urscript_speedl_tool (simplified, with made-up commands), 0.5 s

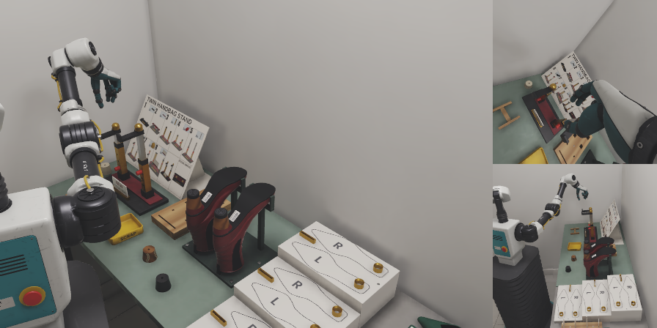R -476 663 1491, -1 100 -5, 30 5 95, 40, tips 15 19 125, 24 75 126, 7 74 125, -10 40 66, -21 39 59. Base. Camera 1076, 0 52 85, 100 0 0

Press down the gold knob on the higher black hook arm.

halt
